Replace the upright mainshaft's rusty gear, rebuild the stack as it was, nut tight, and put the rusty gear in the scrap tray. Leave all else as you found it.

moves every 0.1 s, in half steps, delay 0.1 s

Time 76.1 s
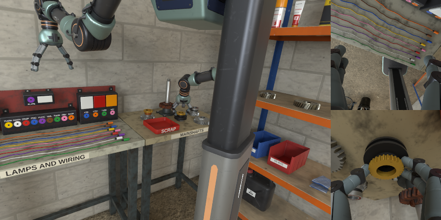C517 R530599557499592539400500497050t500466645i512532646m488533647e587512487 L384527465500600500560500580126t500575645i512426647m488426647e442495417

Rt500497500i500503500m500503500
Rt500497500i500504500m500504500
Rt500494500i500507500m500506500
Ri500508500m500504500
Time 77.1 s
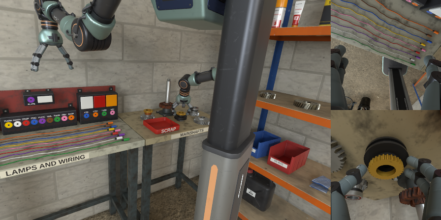C517 R531599557499592539400500498065t500458645i512542647m488540647e587512487 L384527465500600500560500580126t500575645i512426647m488426647e442495417

R500492479t500491500i500508500m500509500
R502484461t500483500i500517500m500518500
R503478442t500476500i500521500m500522500
R504476427502498499500t500478500i500522500m500522500
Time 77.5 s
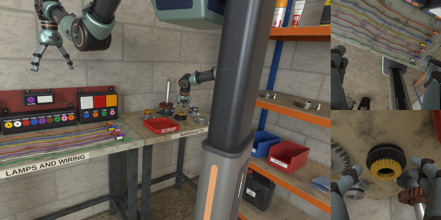C517 R531597551499592539400500497086t500448646i512551647m488551647e589512485 L384527465500600500560500580126t500575645i512426647m488426647e442495417

R505478425503492501500t500486500
R505480434501488502500t500494500
R505486454501484502500t500498500
R502492478501482502500
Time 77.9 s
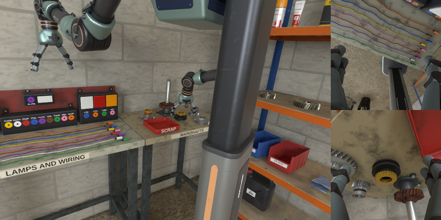C517 R531593537496592540400499491122t500430646i512569647m488569647e595510473 L384527464500600500560500580126t500575645i512426647m488426647e442495417

R493496513501482502500
R481498542501482502500
R474498562501482502500
R472496567501484502500
